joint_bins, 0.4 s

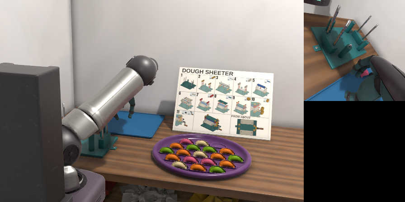R joints 31 60 51 53 -9 96 -113, 596 -14 83, 1 0 -100, -51 86 0, 41, tips 15 19 125, 24 74 126, 6 74 126, -10 40 66, -22 39 59. Torso joints 571. Base. Camera -701 -413 547, 94 20 -28, 22 -98 3

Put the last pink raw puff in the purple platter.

76 145 127 88 101 171 79 109 128 128 128 128 128 128 128 128 128 128 128 128 128 128 128 128 128 128 128
